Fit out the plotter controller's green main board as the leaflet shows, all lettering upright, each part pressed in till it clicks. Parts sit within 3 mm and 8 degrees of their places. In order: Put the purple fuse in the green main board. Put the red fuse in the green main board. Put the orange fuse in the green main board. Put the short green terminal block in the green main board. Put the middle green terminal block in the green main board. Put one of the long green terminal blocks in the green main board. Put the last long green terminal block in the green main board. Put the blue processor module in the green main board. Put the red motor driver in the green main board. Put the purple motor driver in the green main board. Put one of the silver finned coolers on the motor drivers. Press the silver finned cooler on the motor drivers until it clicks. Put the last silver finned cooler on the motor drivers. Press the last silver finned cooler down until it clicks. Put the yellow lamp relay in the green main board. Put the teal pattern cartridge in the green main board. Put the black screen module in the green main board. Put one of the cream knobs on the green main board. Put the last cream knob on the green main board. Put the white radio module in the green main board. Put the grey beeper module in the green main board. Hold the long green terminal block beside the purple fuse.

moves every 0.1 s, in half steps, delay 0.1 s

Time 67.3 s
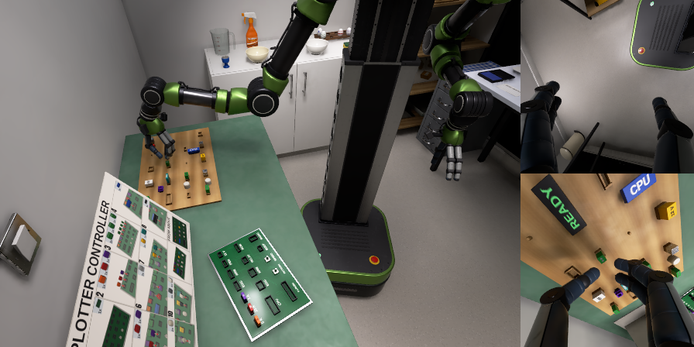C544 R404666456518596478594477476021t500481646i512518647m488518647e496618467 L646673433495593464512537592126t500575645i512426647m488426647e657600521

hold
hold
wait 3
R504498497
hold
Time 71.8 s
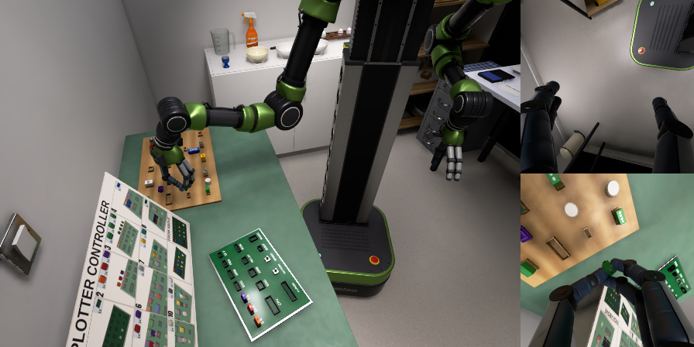C544 R434658405521596483596477488000t500493644i512513648m488499642e512623453 L646673433495593464512537592126t500575645i512426647m488426647e658600521

R594502348500490498500
R594506350502488498500
R591514355502488500500
R582526369502488500500
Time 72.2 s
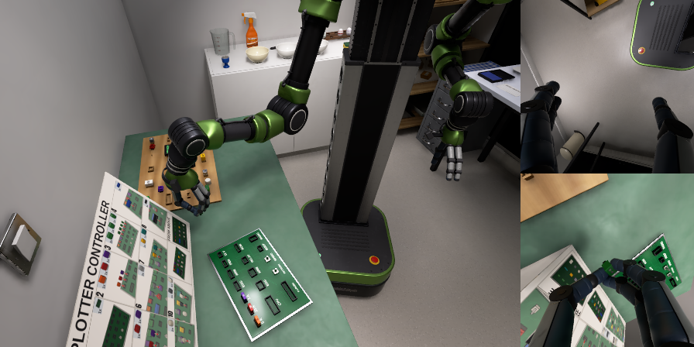C544 R449659380523596485597476493000t500493644i512512648m488499642e515622445 L646673433495593464512537592126t500575645i512426647m488426647e658600521

R570538390500488500500
R550548423500490498500
R532554455500492498500
R514544479
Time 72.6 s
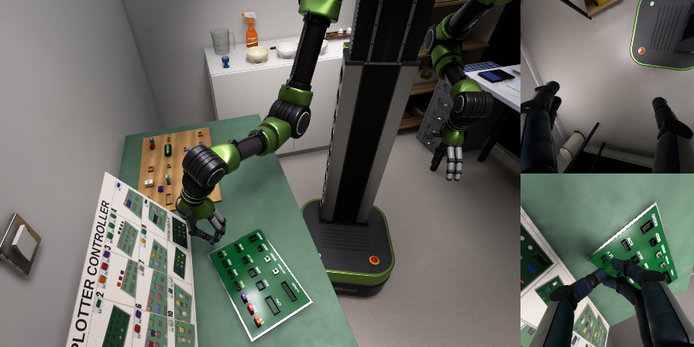C544 R461665361524596488597475499000t500493644i512512648m488499642e516620436 L646673433495593464512537592126t500575645i512426647m488426647e658600521

R507530493
R502516500
hold
hold
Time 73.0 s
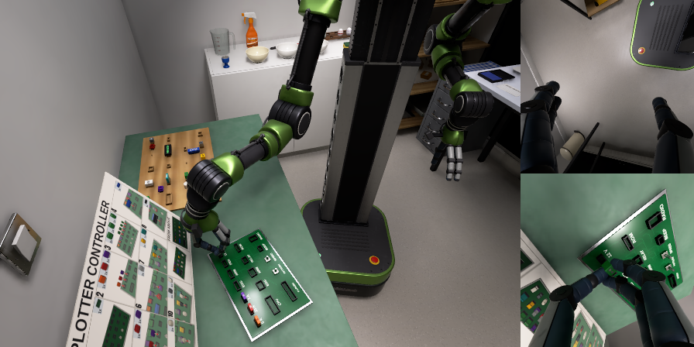C544 R463671359525596488597475501000t500493644i512512648m488499642e516620435 L646673433495593464512537592126t500575645i512426647m488426647e658600521

Rt500518491i500472485
hold
hold
hold
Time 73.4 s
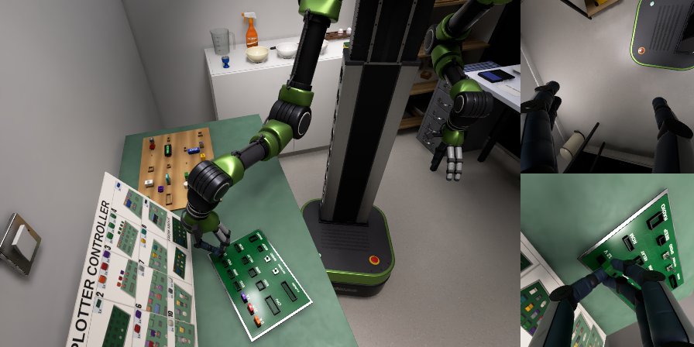C544 R463671359525596488597475501000t500493644i512512648m488499642e516620435 L646673433495593464512537592126t500575645i512426647m488426647e658600521

hold
R501498504
hold
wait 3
R496500501502504491500
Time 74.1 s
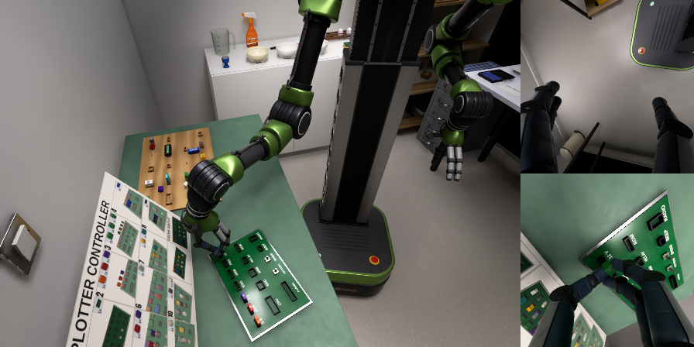C544 R462671359525596488597475501000t500493644i512512648m488499642e516620436 L646673433495593464512537592126t500575645i512426647m488426647e658600521

R492502500503506483500
R492504500503506483500
R494504499
hold
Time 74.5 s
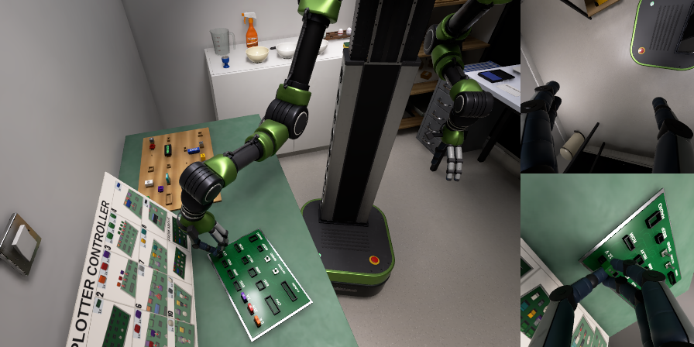C544 R461672359532594489595468498000t500493644i512512648m488499642e513618434 L646673433495593464512537592126t500575645i512426647m488426647e658600521

R500500502
hold
hold
R502500500500500502500
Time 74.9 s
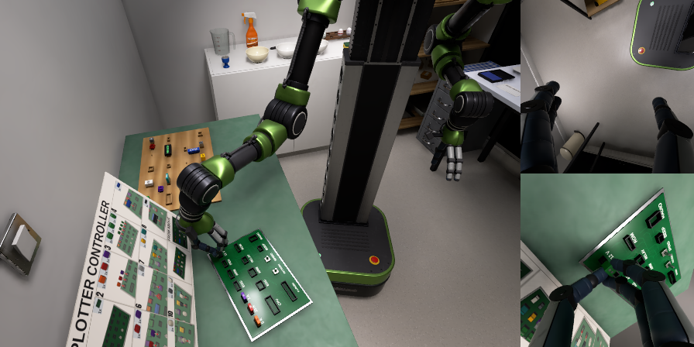C544 R461672359533594489594467498000t500493644i512512648m488499642e512618433 L646673433495593464512537592126t500575645i512426647m488426647e658600521

R502502500t500518491i500471484
R502506500
R500508500498500502500
R500508502
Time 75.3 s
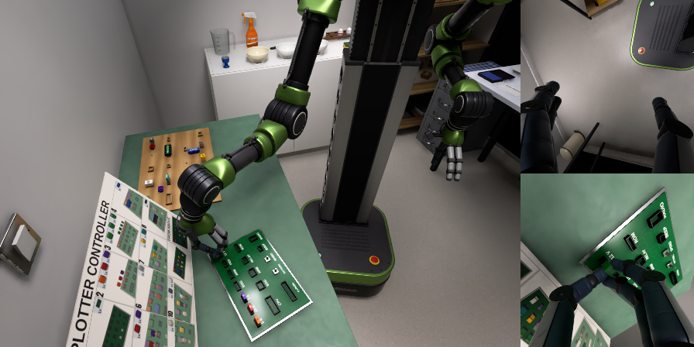C544 R461673359532594489595467498000t500493644i512512648m488499642e513618433 L646673433495593464512537592126t500575645i512426647m488426647e658600521

R500508502
hold
hold
hold
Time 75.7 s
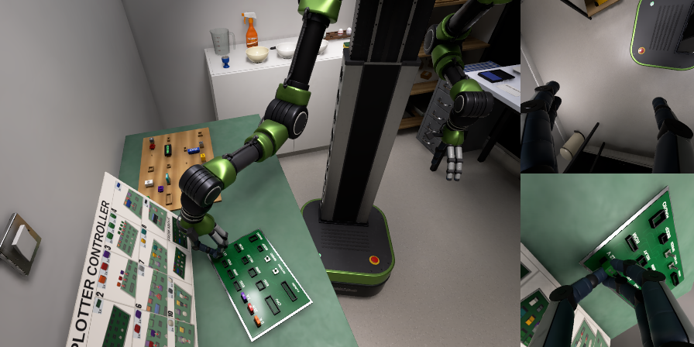C544 R461674359531594488595468498000t500493644i512512647m488499642e513618433 L647673433495593464512537592126t500575645i512426647m488426647e658600521

R500506500
R502512500
R502516502
R502520502t500517492i500471484
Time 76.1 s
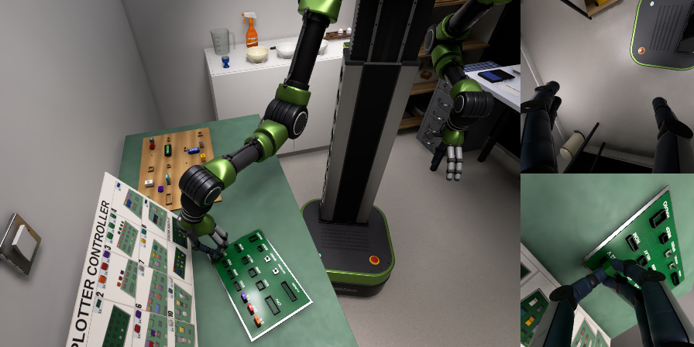C544 R461674358531594488595468498000t500493644i512512647m488499642e513618433 L647673433495593464512537592126t500575645i512426647m488426647e658600521

R500522502
R500526502
R500528502
R502526502
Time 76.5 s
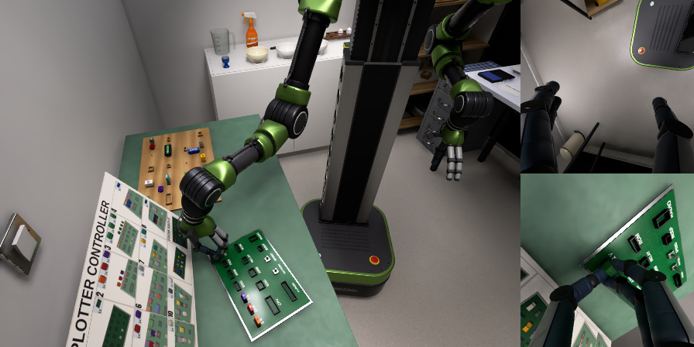C544 R461675358531594488595468498000t500493644i512513647m488499642e513618433 L647673433495593464512537592126t500575645i512426647m488426647e658600521

R502526502t500521488i500476490
R500502500
hold
hold
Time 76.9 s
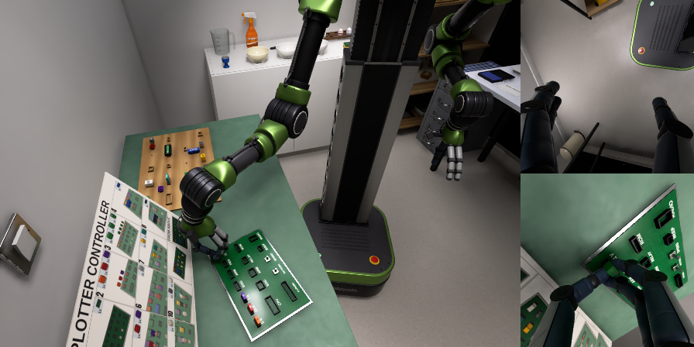C544 R461676359531594488595468498000t500495643i512514648m488499643e513618433 L647673433495593464512537592126t500575645i512426647m488426647e658600521

hold
hold
hold
R504500501t500512494i500484494m500494497
